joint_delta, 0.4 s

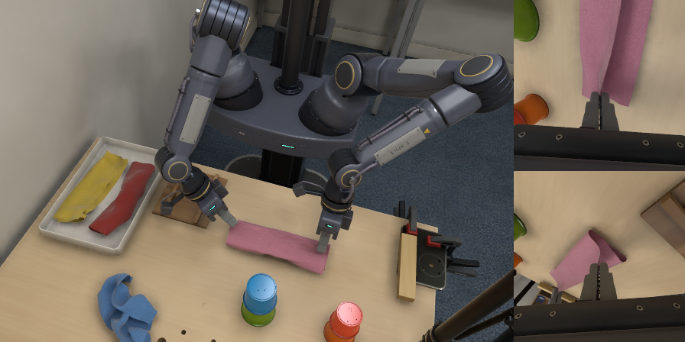R joints -37 61 -44 98 68 60 4, 463 -7 61, -9 57 -81, -71 -61 -35, 2. L joints 41 44 47 120 -90 46 -23, 455 222 59, 30 0 -95, -95 0 -30, 2. Torso joints 445. Base. Camera 1049 193 988, -63 -16 -76, -31 95 6

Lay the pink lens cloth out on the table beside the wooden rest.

R478499516524475440366501 L517504479565330469645501 B500500500
